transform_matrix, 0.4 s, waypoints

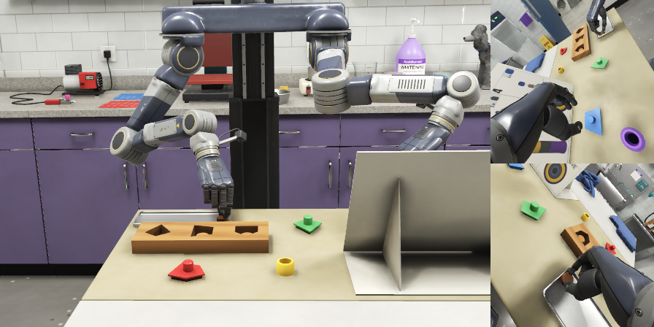R 415 -104 829, 0 0 -100, 94 35 0, 5, tips 15 33 123, 16 61 124, 7 44 73, -10 40 65, -21 39 59. L 535 324 927, 0 0 -100, -35 94 0, 33, tips 15 -23 124, 24 -71 125, 6 -71 125, -10 -40 66, -21 -39 60. Base. Camera 1757 -86 1324, -96 3 -27, 3 100 -2
right matrix: -0.347 0.938 0.003 0.415 0.938 0.347 0.001 -0.104 0.000 0.004 -1.000 0.829; gripper: 0.005; thumb: 0.015 0.033 0.123; index: 0.016 0.061 0.124; middle: 0.007 0.044 0.073; ring: -0.010 0.040 0.065; little: -0.021 0.039 0.059
left matrix: -0.938 -0.346 0.001 0.535 -0.346 0.938 -0.003 0.324 0.000 -0.003 -1.000 0.927; gripper: 0.033; thumb: 0.015 -0.023 0.124; index: 0.024 -0.071 0.125; middle: 0.006 -0.071 0.125; ring: -0.010 -0.040 0.066; little: -0.021 -0.039 0.060
base: 0.000 0.000 0.000

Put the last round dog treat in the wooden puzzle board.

right matrix: -0.347 0.938 0.003 0.415 0.938 0.347 0.001 -0.104 0.000 0.003 -1.000 0.834; gripper: 0.000; thumb: 0.016 0.042 0.121; index: 0.017 0.052 0.123; middle: 0.007 0.044 0.069; ring: -0.010 0.040 0.061; little: -0.021 0.040 0.055
left matrix: -0.938 -0.346 0.001 0.535 -0.346 0.938 -0.002 0.324 0.000 -0.002 -1.000 0.927; gripper: 0.034; thumb: 0.015 -0.022 0.124; index: 0.024 -0.072 0.125; little: -0.021 -0.039 0.059
